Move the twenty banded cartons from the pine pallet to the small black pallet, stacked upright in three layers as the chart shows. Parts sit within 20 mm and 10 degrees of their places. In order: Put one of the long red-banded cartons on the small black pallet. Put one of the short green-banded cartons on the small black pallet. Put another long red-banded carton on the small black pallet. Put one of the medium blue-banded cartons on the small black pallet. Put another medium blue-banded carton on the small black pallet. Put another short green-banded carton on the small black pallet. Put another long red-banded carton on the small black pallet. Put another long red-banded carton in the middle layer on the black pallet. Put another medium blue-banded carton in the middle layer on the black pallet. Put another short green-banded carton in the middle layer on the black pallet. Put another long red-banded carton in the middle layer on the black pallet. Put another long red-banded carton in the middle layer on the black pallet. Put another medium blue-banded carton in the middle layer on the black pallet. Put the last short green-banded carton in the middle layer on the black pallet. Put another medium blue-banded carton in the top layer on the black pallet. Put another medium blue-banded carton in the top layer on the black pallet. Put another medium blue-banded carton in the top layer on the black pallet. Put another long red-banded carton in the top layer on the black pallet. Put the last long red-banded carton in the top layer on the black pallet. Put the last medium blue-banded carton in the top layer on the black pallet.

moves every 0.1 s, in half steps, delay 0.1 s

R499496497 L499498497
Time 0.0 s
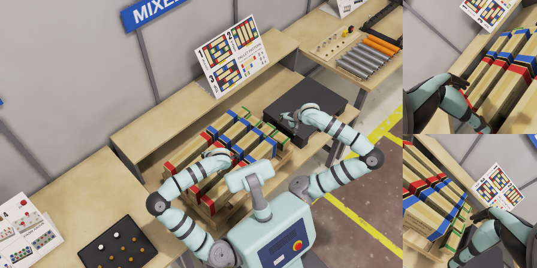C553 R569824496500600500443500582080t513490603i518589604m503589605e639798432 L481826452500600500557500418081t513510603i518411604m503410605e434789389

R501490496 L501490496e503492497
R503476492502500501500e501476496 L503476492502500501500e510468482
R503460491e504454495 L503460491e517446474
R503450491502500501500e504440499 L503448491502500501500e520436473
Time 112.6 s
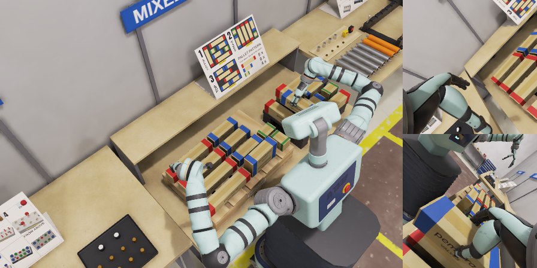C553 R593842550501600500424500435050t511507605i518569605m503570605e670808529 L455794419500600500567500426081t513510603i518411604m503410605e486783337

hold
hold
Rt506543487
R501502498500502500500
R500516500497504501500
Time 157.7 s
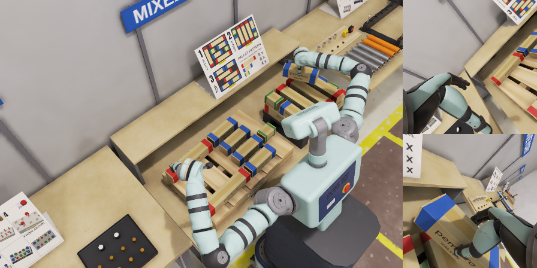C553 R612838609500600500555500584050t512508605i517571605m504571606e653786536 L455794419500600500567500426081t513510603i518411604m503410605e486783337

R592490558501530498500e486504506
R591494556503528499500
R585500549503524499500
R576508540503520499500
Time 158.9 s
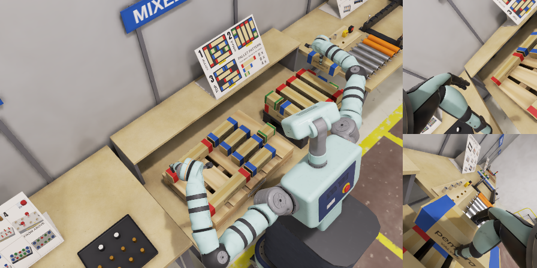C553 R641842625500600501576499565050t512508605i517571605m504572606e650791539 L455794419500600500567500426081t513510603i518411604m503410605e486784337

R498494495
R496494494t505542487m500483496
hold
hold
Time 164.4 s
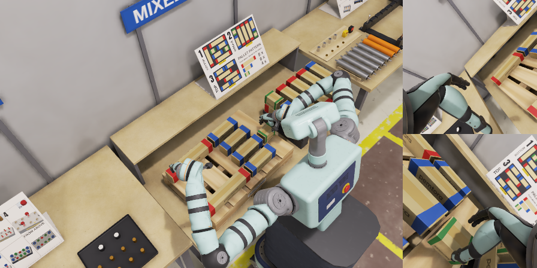C553 R553870535500600500431500572065t513500604i517578606m504578605e635801544 L455794419500600500567500426081t513510603i518411604m503410605e486784337

hold
R502498501500498500500
Rt500497500i500503500m500503500
R503506499t500495500i500506500m500506500
R504516500499502502500
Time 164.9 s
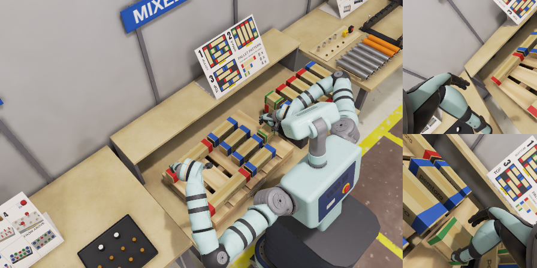C553 R553871535500600500430500572070t513498604i517581606m504581605e635802544 L455794419500600500567500426081t513510603i518411604m503410605e486783337

R504528500
R502536501500500500500
R503532499
R503522499
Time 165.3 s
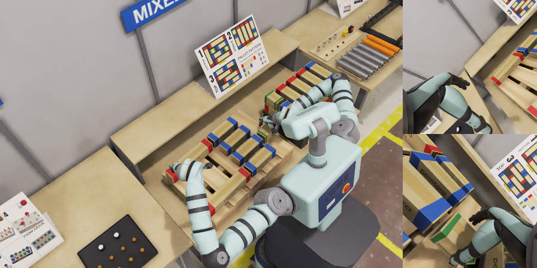C553 R553878535500600500431500572076t513495604i517584606m504584605e635806544 L455794419500600500567500426081t513510603i518411604m503410605e486784337

hold
R501500498
hold
hold
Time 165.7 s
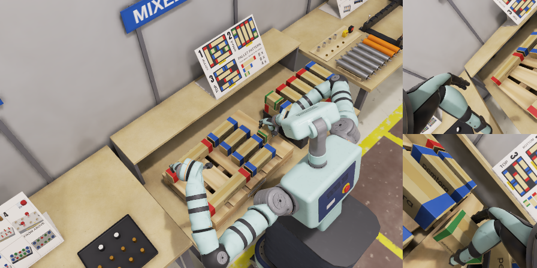C553 R553880535500600500431500572076t513495604i517584606m504584605e634808544 L455794419500600500567500426081t513510603i518411604m503410605e486784337

hold
hold
R504498502
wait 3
Rt500506500i500495500m500495500
Rt500512500i500490500m500489500
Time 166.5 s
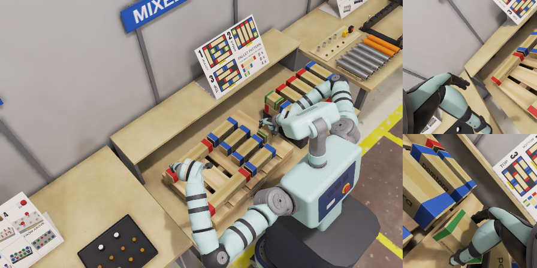C553 R553880535500600500431500572076t513495604i517584606m504584605e635807544 L455794419500600500567500426081t513510603i518411604m503410605e486784337

Rt500512500i500490500m500488500
Rt500512500i500490500m500488500
Rt500511500i500490500m500498500
Rt500509500i500498500m500498500
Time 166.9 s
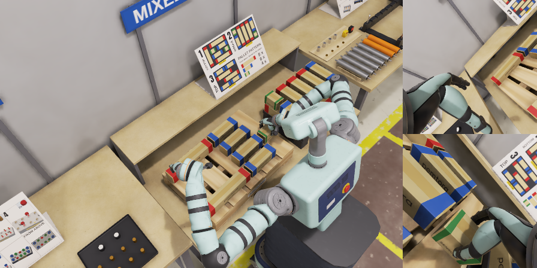C553 R553880535500600500431500572054t513506605i517573606m504573606e635807544 L455794419500600500567500426081t513510603i518411604m503410605e486784337

Rt501526496i500488499m500493498
Rt503540489i500477497m500486497
R502488501t504543486i500473495m500484497
R503472499t504543485i499471494m500482496
R503448499
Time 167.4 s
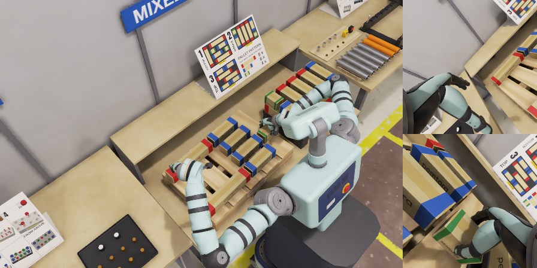C553 R553879535500600500431500572050t513510605i518573606m504573605e635806544 L455794419500600500567500426081t513510603i518411604m503410605e486784337

R504420502e514448498
R510402507500502500500e523434494
R518394513500506500500e530434488
R528398525500510500500e544438484
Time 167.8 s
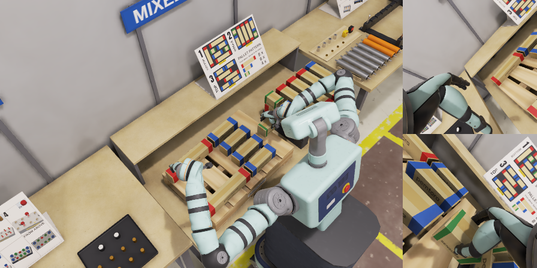C553 R555861537500600500432500573050t513510605i516573606m503573605e641793542 L455794419500600500567500426081t513510603i518411604m503410605e486783337

R542410541500514500500
R556428554500522500500
R569452563500530500500
R578472567500534500500
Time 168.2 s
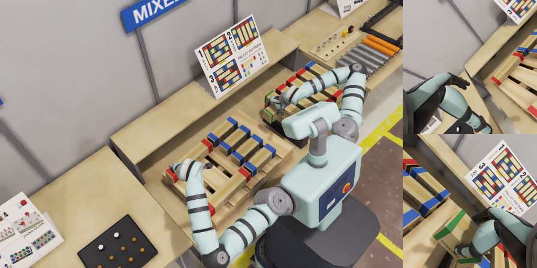C553 R567843548499600500445500584050t513510605i516573605m503573605e654784535 L455794419500600500567500426081t513510603i518411604m503410605e486783337

R581484566501536498500
R579490561501536498500
R577492556500536500500
R576492553500538500500
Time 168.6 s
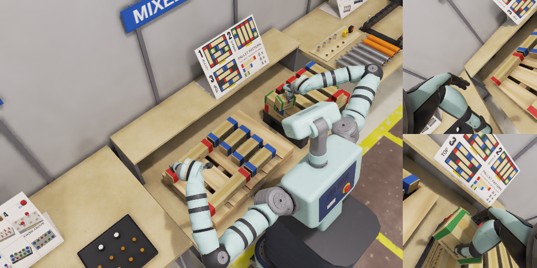C553 R583841560499600500466500594050t513510605i516573605m503573605e666781528 L455794419500600500567500426081t513510603i518411604m503410605e486783337

R576492550501538498500
R575492548501538498500
R575492543501538498500t502542485
R574492541501536498500
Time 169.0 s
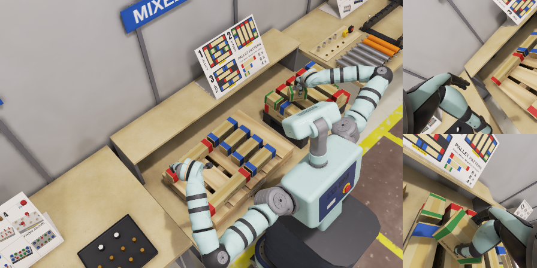C553 R600840571499600499495501600050t513510605i516573605m503573605e672780523 L455794419500600500567500426081t513510603i518411604m503410605e486783337

R575492539501536498500
R577494538500538500500
R578492536502538501500
R581492535501536498500
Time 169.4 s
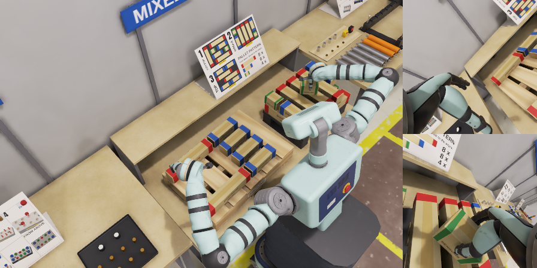C553 R619839581499600500527501596050t512510605i516573605m503573605e675778518 L455794419500600500567500426081t513510603i518411604m503410605e486783337

R583492534501536498500e512504488
R586492533501538498500
R591492533501538498500
R596492531501536498500
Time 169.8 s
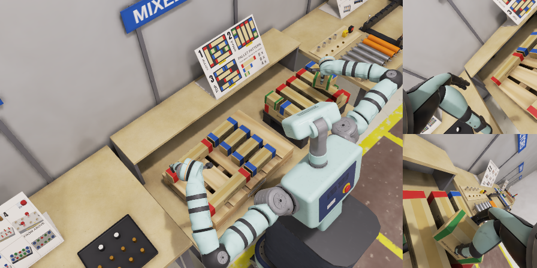C553 R636838587500600500550501587050t512510605i516573605m503573605e678779515 L455794419500600500567500426081t513510603i518411604m503410605e486783337

R599492529502536501500
R599496526503532499500
R594504522501528498500
R573512516501520498500
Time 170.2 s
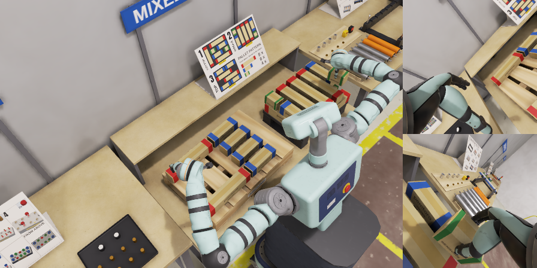C553 R658838594499600500570500571050t512510605i516573605m503573605e679778513 L455794419500600500567500426081t513510603i518411604m503410605e486783337

R545518509501510498500
R523516503500504500500
hold
hold
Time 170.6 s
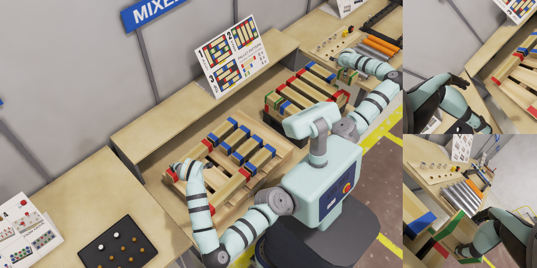C553 R667842595499600500576501565050t512510605i516573605m503573605e679778514 L455794419500600500567500426081t513510603i518411604m503410605e486783337

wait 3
R499496497
hold
hold
R497510496504500500500
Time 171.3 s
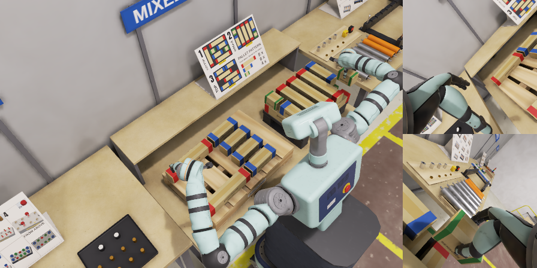C553 R666842595500600500576500565050t512510605i516573605m503573605e679778514 L455794419500600500567500426081t513510603i518411604m503410605e486783337

R497526496
R499546497
R499562497502498501500
R499568497
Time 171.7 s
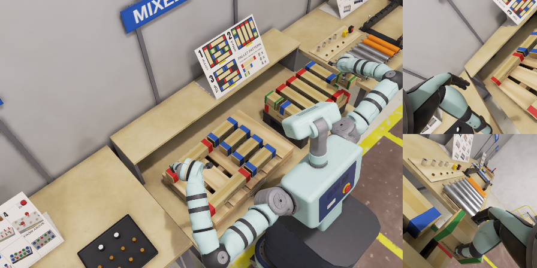C553 R666853595500600502575499566050t512510605i516573605m503573605e678779516 L455794419500600500567500426081t513510603i518411604m503410605e486783337

R501562498
R501546498
R502528496
R500510496
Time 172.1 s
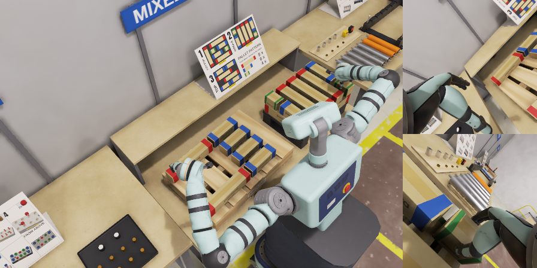C553 R666865595499600502575499566050t512510605i516573605m503573605e675782520 L455794419500600500567500426081t513510603i518411604m503410605e486783337

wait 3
Rt502533491i501478497m500486498
R501496498t501512499i500492500m500495500
Rt500499500i500501500m500501500
Rt500499500i499501500m500501500
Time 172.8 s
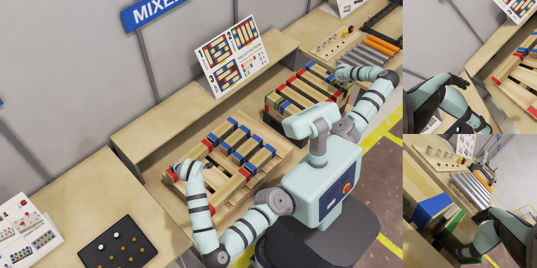C553 R666865595499600502575499566052t512509605i517573606m503574605e675782520 L455794419500600500567500426081t513510603i518411604m503410605e486783337

R501492498t500499500i500502500m500502500
R501488498t500499500i500502500m500502500
R499480497t500496499i500505500m500505500
R496470498t501489499i500509500m500508500
